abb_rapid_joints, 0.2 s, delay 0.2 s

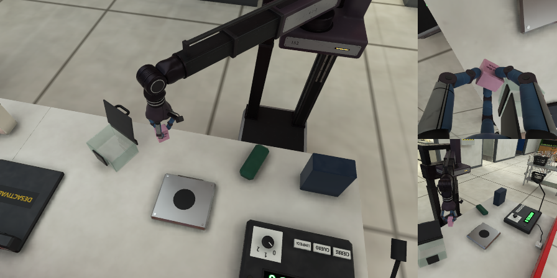R joints 40 181 169 0 -90 8, 654 -512 134, 0 0 -100, 66 -75 0, 32, tips 0 -22 146, 21 12 146, -22 13 146. Torso joints 800. Camera 1215 -217 952, -56 -12 -82, -21 98 0
MoveAbsJ [40.3,181.3,169.2,0.0,-89.8,8.5], vmax, fine, tool0;
g_MoveTo 32.0;
Set_thumb [0.0,-22.1,146.2];
Set_index [21.1,12.4,145.9];
Set_middle [-21.9,13.0,146.2];
Set_torso [800.4];

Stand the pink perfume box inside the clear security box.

MoveAbsJ [40.3,181.6,169.5,0.1,-89.8,8.5], vmax, fine, tool0;
g_MoveTo 17.5;
Set_thumb [0.0,-12.4,142.4];
Set_index [8.1,5.8,140.0];
Set_middle [-8.1,6.3,140.2];
Set_torso [815.1];
